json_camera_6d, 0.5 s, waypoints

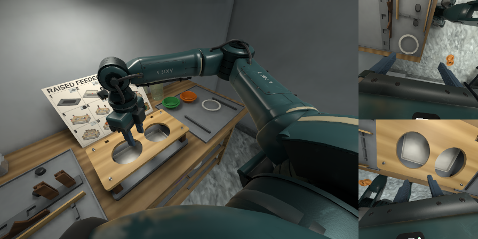R -142 54 431, 1 74 67, 28 -65 71, 46. L -459 282 72, 0 74 67, 69 49 -53, 110. Base. Head -34 42. Camera 536, 0 -74 -67
{"right": {"position": [-0.142, 0.054, 0.431], "rotation": [-0.961, -0.181, 0.208, 0.276, -0.649, 0.709], "gripper": 0.046}, "left": {"position": [-0.459, 0.282, 0.072], "rotation": [0.719, -0.465, 0.516, 0.695, 0.487, -0.530], "gripper": 0.110}, "base": [0.000, 0.000, 0.000], "head": [-0.590, 0.733]}

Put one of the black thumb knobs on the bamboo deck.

{"right": {"position": [-0.142, 0.054, 0.431], "rotation": [-0.961, -0.184, 0.209, 0.278, -0.647, 0.710], "gripper": 0.046}, "left": {"position": [-0.459, 0.282, 0.072], "rotation": [0.719, -0.465, 0.516, 0.695, 0.487, -0.530], "gripper": 0.110}, "base": [-0.003, 0.016, 0.044], "head": [-0.590, 0.733]}
